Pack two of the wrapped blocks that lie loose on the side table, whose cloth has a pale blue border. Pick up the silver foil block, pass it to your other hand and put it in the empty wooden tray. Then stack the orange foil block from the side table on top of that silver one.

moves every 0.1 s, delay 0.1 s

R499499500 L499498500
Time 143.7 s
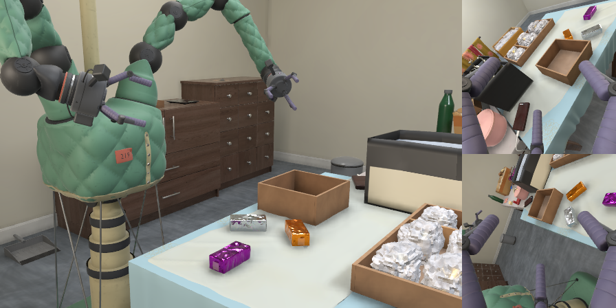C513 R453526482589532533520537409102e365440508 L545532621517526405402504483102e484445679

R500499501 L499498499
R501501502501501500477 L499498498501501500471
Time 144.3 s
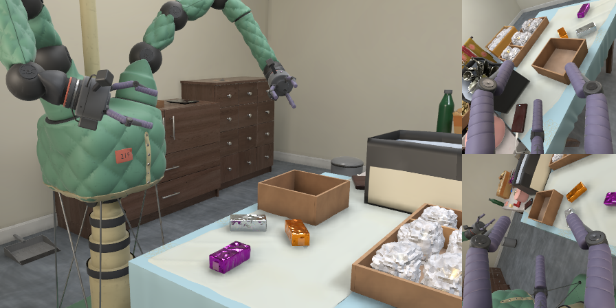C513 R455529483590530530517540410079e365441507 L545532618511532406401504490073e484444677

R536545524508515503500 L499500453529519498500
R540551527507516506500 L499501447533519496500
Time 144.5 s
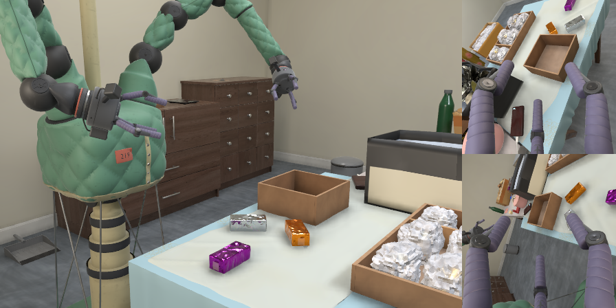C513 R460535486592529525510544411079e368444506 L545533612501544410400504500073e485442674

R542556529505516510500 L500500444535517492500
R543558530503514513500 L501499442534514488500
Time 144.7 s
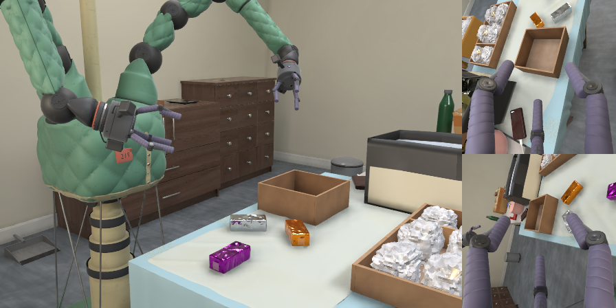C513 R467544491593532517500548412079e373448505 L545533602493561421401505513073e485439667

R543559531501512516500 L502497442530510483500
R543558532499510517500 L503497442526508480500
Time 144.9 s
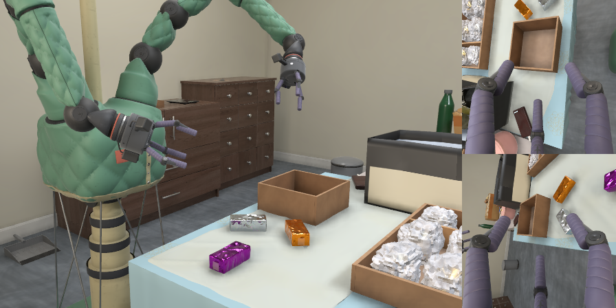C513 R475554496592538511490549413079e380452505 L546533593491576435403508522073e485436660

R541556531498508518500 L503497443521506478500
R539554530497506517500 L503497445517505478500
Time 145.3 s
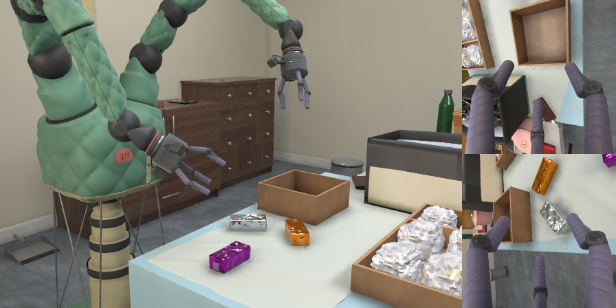C513 R489573505583555502473543414079e396460508 L547533574507590456409523533073e483433647

R519525515498502509500 L501496472503502488500
R511515510 L499497484501501493500
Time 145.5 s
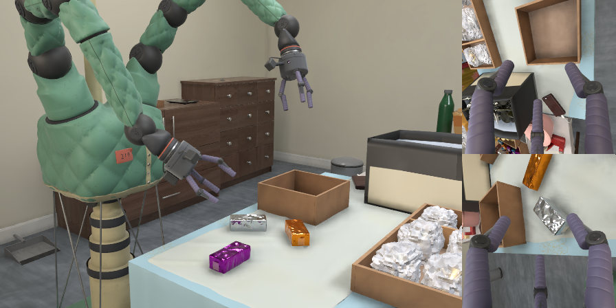C513 R493579509579562500469540414079e403463511 L548533567515590459412530535073e482432642

R506506504499501503500 L499498492
R502502503 L499499498500500498500
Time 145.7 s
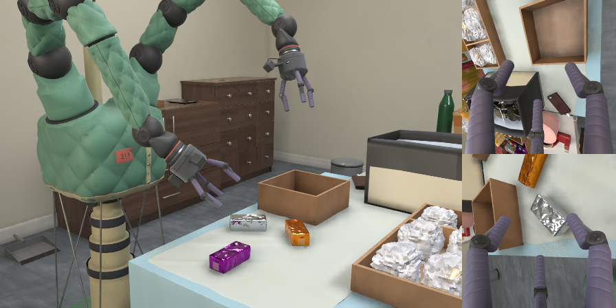C513 R495582510577564499468539414079e406466513 L548533565518590460413533536073e481432640

hold
hold
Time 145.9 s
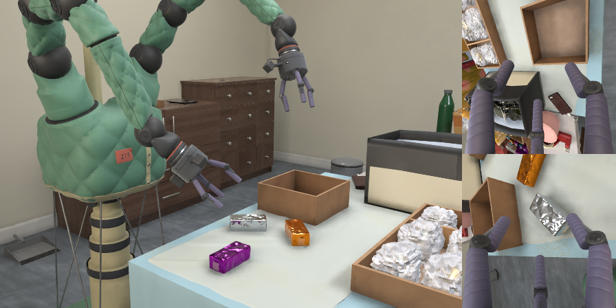C513 R496582511576564499467538414079e407466514 L548533564519590460413534536073e481432640

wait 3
R498497500 L498497501
hold
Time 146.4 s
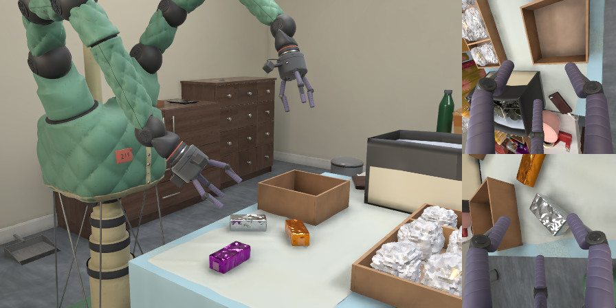C513 R496583511576565499467538414079e407466514 L548533564519590460413535536073e481432640

R498497500
hold
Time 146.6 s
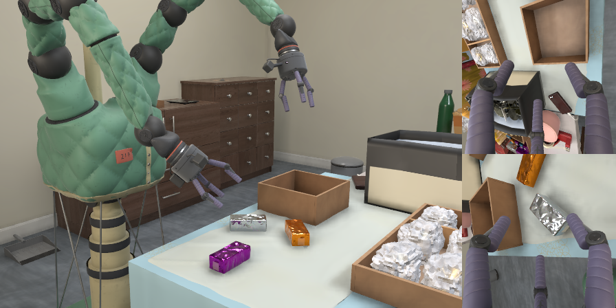C513 R495582511576565499467538414079e407466514 L548532564519590460413535536073e481432640

hold
R502503500
R506508500
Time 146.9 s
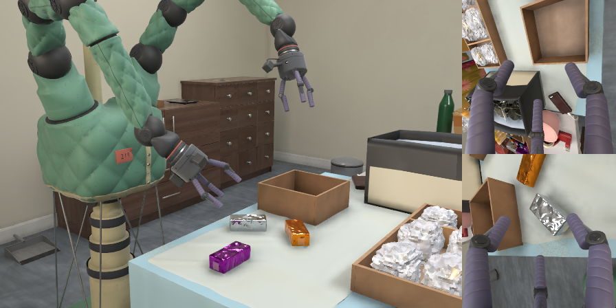C513 R495582511576565499467538414079e407466514 L548532564519590460413535536073e481432640

R512517499500499499500
R516523499 L499498500
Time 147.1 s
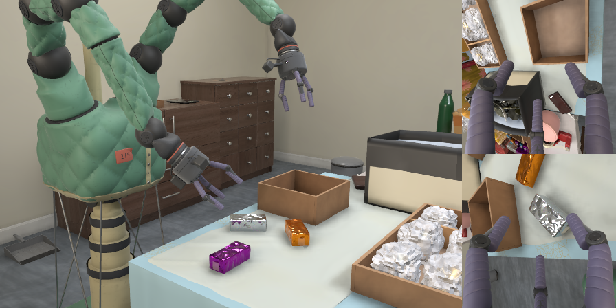C513 R496584511576565499467538414079e408467514 L548532564519590460413535536073e481432640

R518527499
R519527500
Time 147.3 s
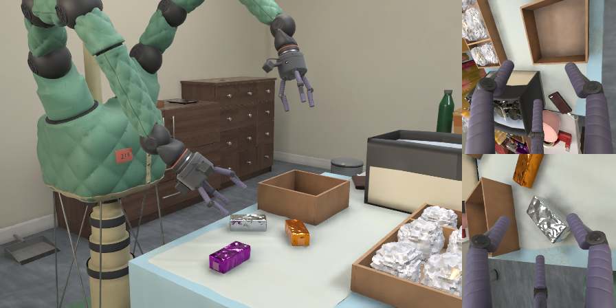C513 R499588510577564500468539414079e410471513 L548532564519590460413535536073e481432640

R517524500
R514519500
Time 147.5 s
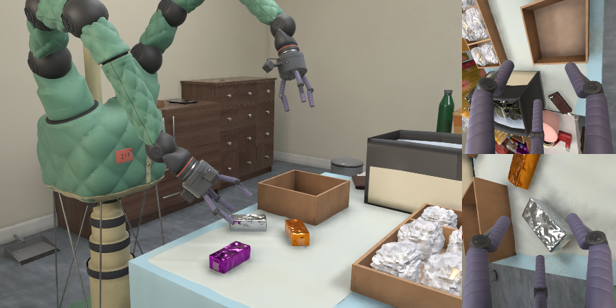C513 R503593510577564500468539414079e413476513 L548532564519590460413535536073e481432640

R509513500
R505507500
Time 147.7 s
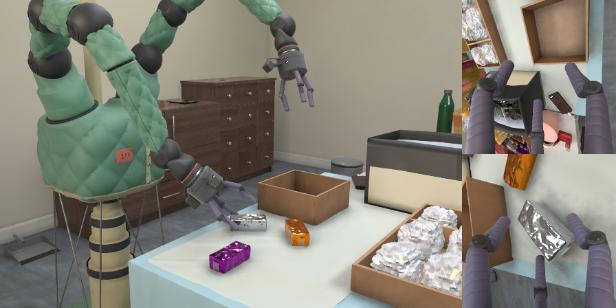C513 R505597510577564500468539414079e416480513 L548532564519590460413535536073e481432640

hold
hold
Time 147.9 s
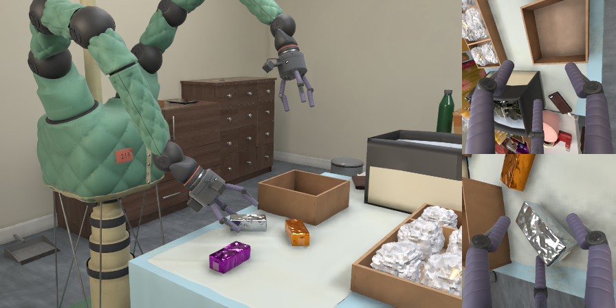C513 R506598510577564500468539414079e417482513 L548532564519590460413535536073e481432640

R499499500500499500500
R499498500500499500466
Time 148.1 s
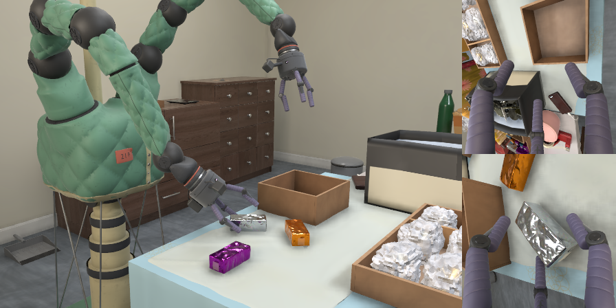C513 R506598510577564500468539414079e417482513 L548532564519590460413535536073e481432640

hold
hold
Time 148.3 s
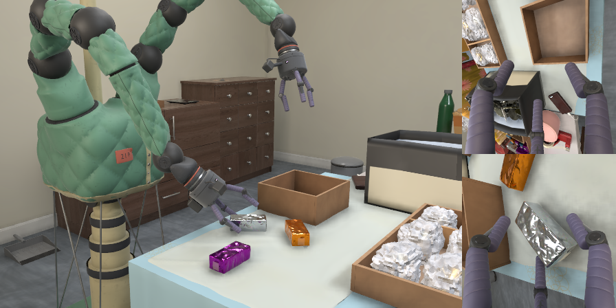C513 R506598510577564500468539413079e417482513 L548532564519590460413535536073e481432640

hold
hold
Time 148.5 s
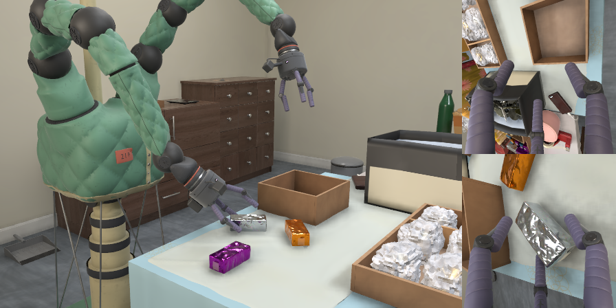C513 R506598510577564500468539413067e417482513 L548532564519590460413535536073e481432640

hold
hold
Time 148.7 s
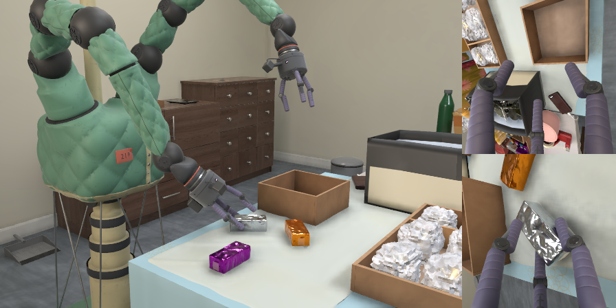C513 R506598510577564500468539413048e417482513 L548532564519590460413535536073e481432640

hold
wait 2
R498493501 L498498499
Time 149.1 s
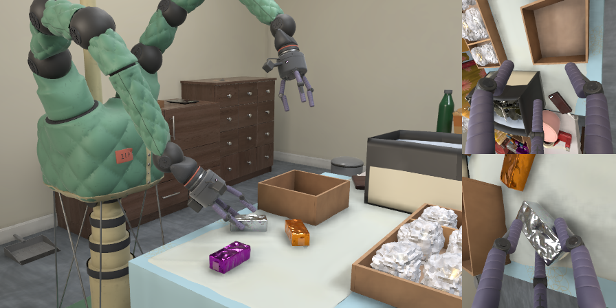C513 R506598510577564500468538413048e417482513 L548532564519590460413535536073e481432640

R497487501 L497498497500501500500
R495478501 L495497491500502500500
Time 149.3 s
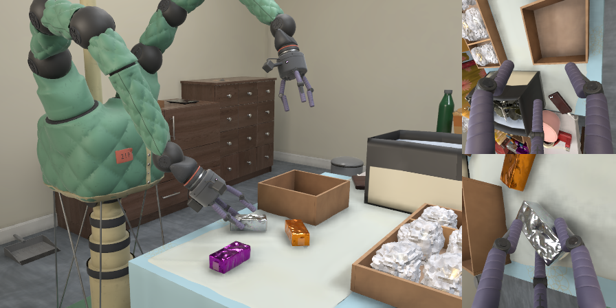C513 R506597510577564500468538413048e417482513 L548532564519590460413535536073e481432640

R494472501 L493497484500504500500
R496468502499499499500 L489498474500506501500
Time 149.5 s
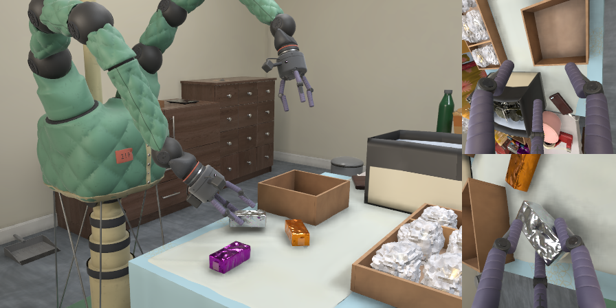C513 R505594510577564500468538413048e416479513 L547532563518590460414534537073e481432639

R499467503498496498500 L486501465501508501500
R507469507495492495500 L483509458502509502500
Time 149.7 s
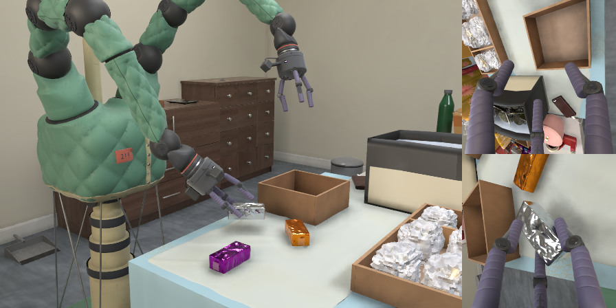C513 R505589510577564500469538413048e414475514 L546532558516590459415534540073e481432637

R516470510492488492500 L482518454502509503500
R525468515488483489500 L482527456502509504500
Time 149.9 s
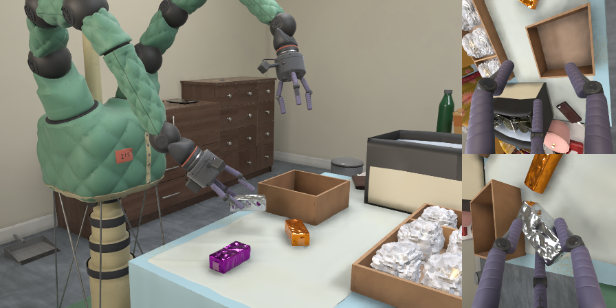C513 R506584511579562502474536411048e413471514 L543534551513591460417532545073e482434633

R531465518486479487500 L484531462502508504500
R534463520484478485500 L487529470502506503500
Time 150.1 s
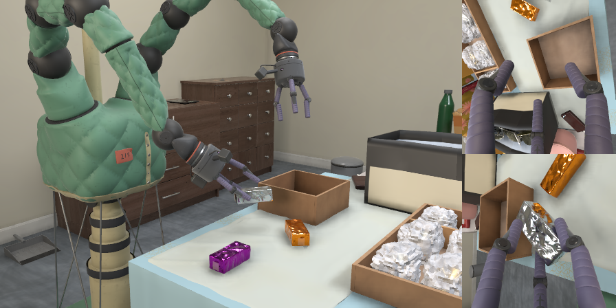C513 R511579514582557506485531406048e414470515 L541539544509591460419529550073e485438627

R533464520485478485500 L489524477502504502500
R527469518487481487500 L492516485501503501500
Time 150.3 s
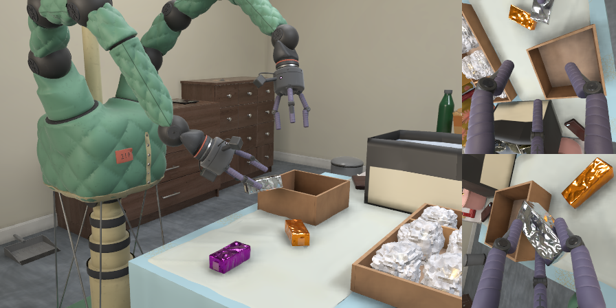C513 R516573517585551512500523403048e415469516 L539544539506592461420527553073e487442622

R521475513490485489500 L495509491501502501500
R513483509493491493500 L497504496
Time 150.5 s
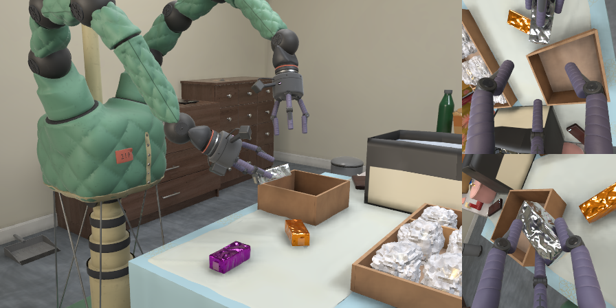C513 R521568520587546518512515402048e417469517 L538547536504592462420526555073e488444618

R508490505496495495500
R503494503
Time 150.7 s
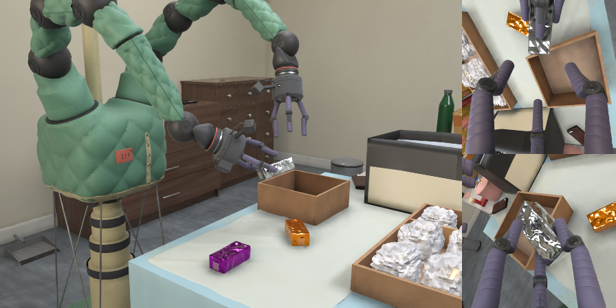C513 R523566521588543521518511402048e418469517 L537548535504593463421525555073e488445617

hold
hold
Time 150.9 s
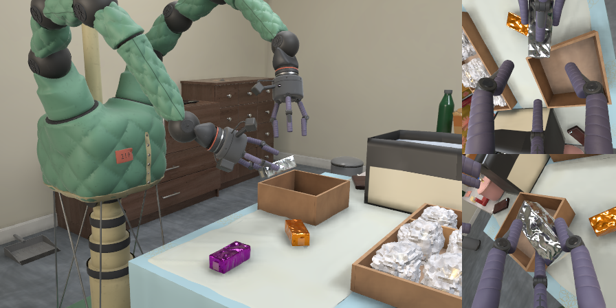C513 R524565522588542521519510402048e418469517 L537548535504593462421525555073e488446617

hold
L498503499
L497509496499500499500
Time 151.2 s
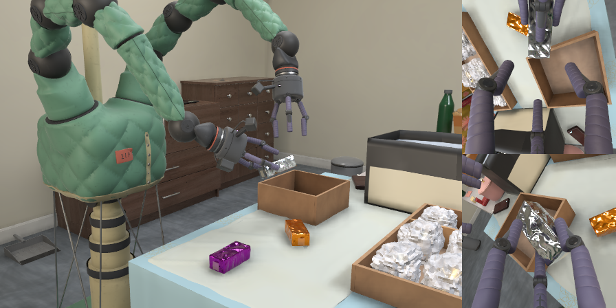C513 R524565522588542521519510402048e418469517 L537548535504593462421526555073e488446617

L495518491499500498500
L493524488500500497500
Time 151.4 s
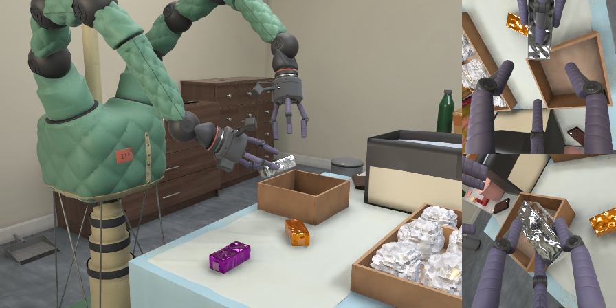C513 R524565522588542521519510402048e418469517 L537550534504592462421526555073e488446617

L492528485
L492528485500500498500
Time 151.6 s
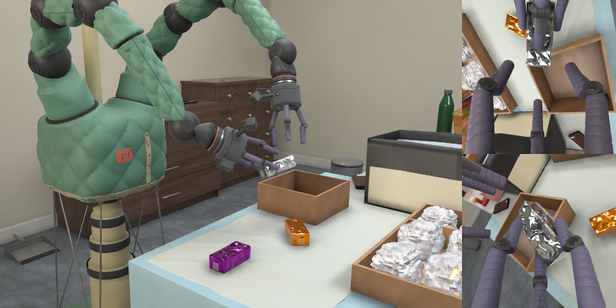C513 R524565522588542521519510402048e418469517 L536554532505592462421527555073e489448615

L493526486
L494521489
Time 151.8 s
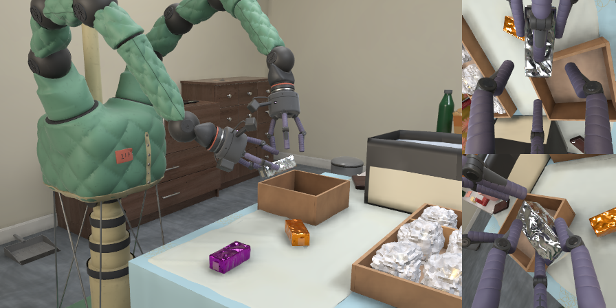C513 R524565522588542521519510402048e418469517 L535559529506592462421528555073e489451612

L495513493
L497507496
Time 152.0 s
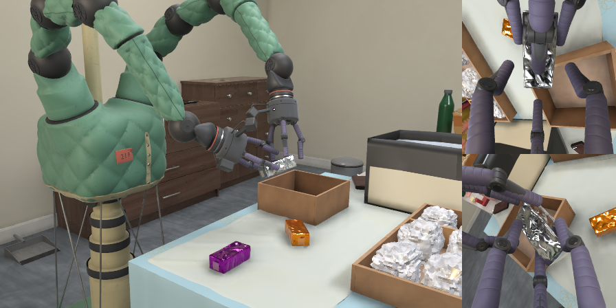C513 R524565522588542521519510402048e418469517 L534563527506592462422528555073e490454610

hold
hold
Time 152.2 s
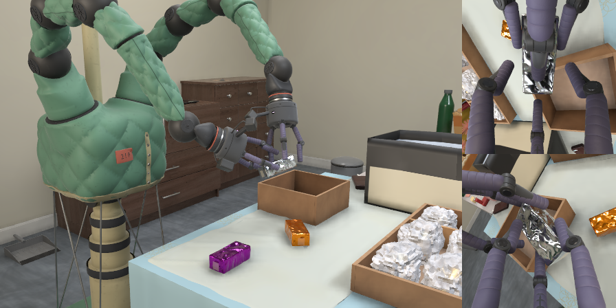C513 R524565522588542521519510402048e418469517 L534564527507592462422528555073e490455609

hold
L499498501500499500472
hold
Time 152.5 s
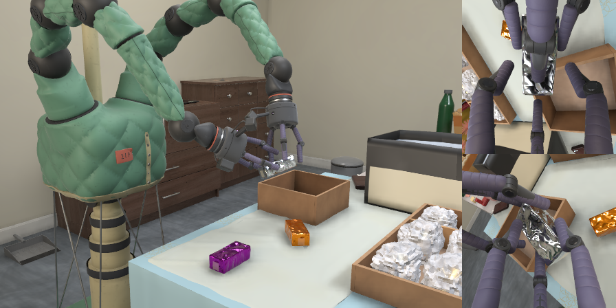C513 R524565522588542521519510402048e418469517 L534564527507592462422528555073e490455608

hold
hold
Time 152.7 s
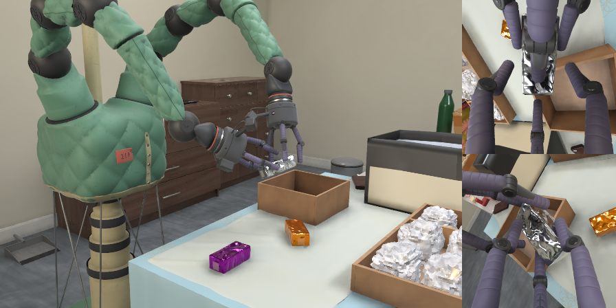C513 R524565522588542521519510402048e418469517 L534564527507592462421528555073e490455608

hold
hold
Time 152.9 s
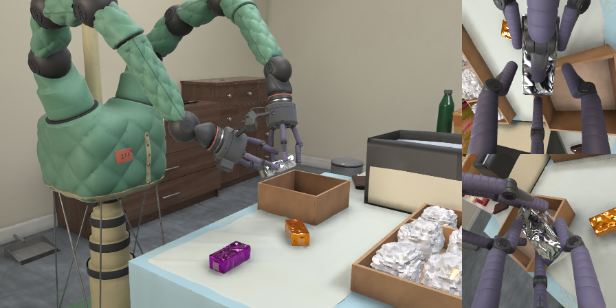C513 R524565522588542521519510402048e418469517 L534564527507592462421528555056e490455608

hold
hold
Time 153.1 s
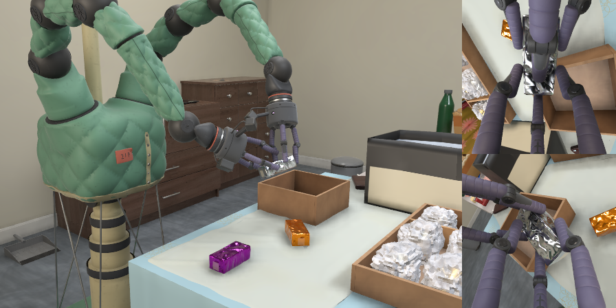C513 R524565522588542521519510402048e418469517 L534564527507592462421528554048e490455608

R499498500500500500516
hold
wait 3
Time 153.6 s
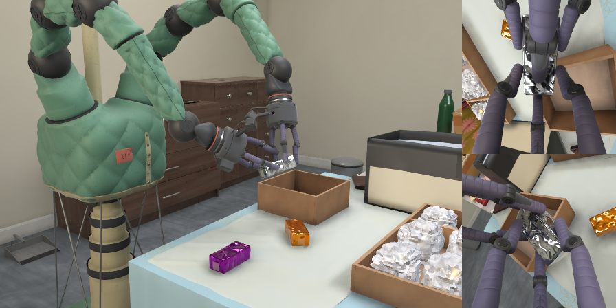C513 R524565522588542521519510402049e418469517 L534564527507592462421528554048e490455608

hold
hold
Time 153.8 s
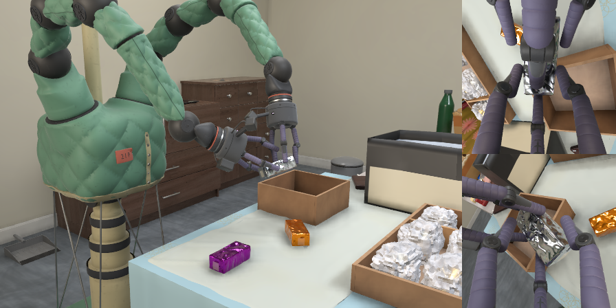C513 R524565521588542521519510402064e418469517 L534565527507592462421528555048e490455608

hold
R498498501
R495496500
R489494499 L500498501
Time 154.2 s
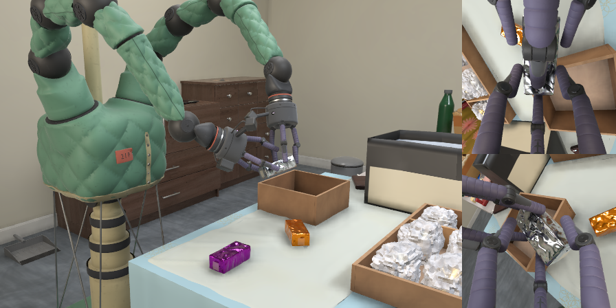C513 R524565522588542521519510402064e418469517 L534564527507592462421528555048e490455608

R484491497 L502498502
R479490497 L505498504
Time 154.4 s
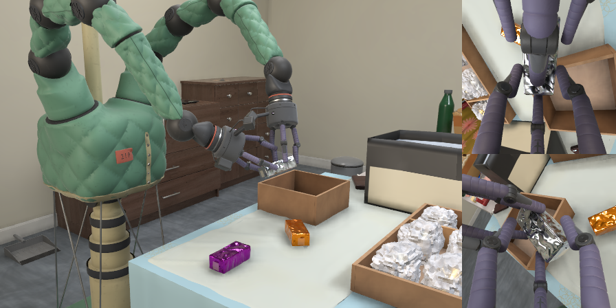C513 R522564521588542521519510402064e418468517 L534564527507592462421528555048e490455608

R478488495 L508498505
R476489495 L509499507500498501500
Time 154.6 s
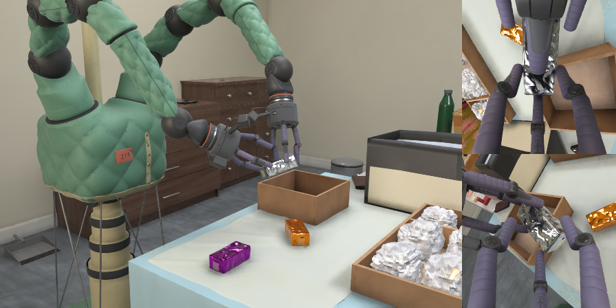C513 R519563520588542521519510402064e415466516 L535564527507592462421528555048e490455609

R477490493499500501500 L508500509500495503500
R475493490498501503500 L508503513500491506500
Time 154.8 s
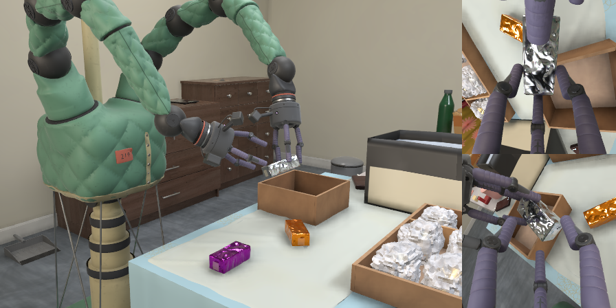C513 R515561519588542521519510402064e412464515 L537565528507592462420528554048e491456609

R473496486497502505500 L508506519501485509500
R468498481496504508500 L510508525502480512500
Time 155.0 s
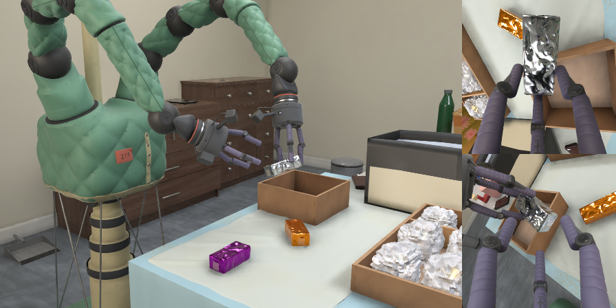C513 R511560517588544520518509402064e409462515 L538565530505593463417525549048e492456610

R462499476496505510500 L511510529503475515500
R456499471495506511500 L513511532503472517500
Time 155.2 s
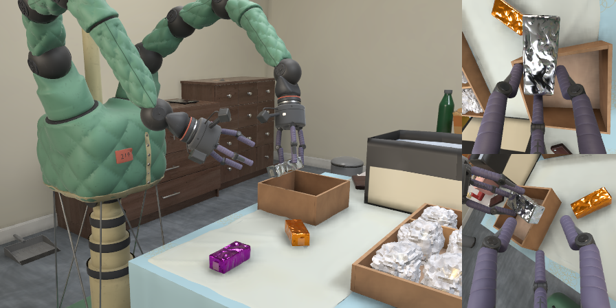C513 R506560514586548517515508401064e406459514 L540567534503593464410518539048e493457611

R452499468494506512500 L514512532503471518500
R452500469494506512500 L514511532503471517500
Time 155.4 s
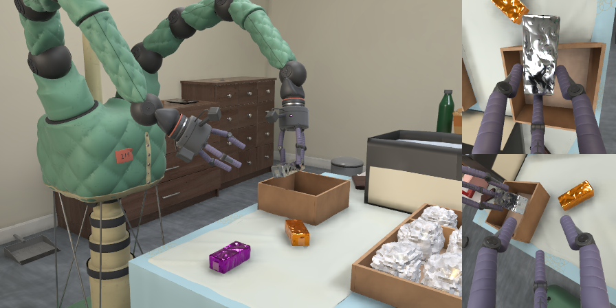C513 R499560509584554513511506401064e401456514 L542569540499594466403508524048e495459613

R456500472495505511500 L513510531503472516500
R463500477496504510500 L511508528502475514500
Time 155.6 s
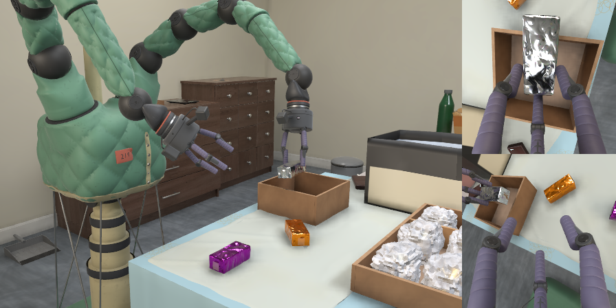C513 R491560504580559508508503400064e396452513 L544571545495594467400498508048e497461616

R472499482497503508500 L509508523502480512500
R481499488498503505500 L506505516501486509500
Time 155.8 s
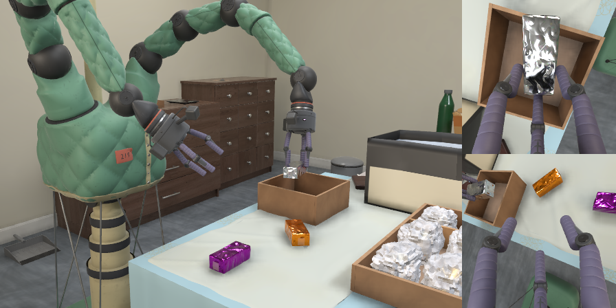C513 R485561500577564505505501400064e392450513 L546573550492594467401490493048e499463618

L504502510501491505500
R495499497499501501500 L502500506
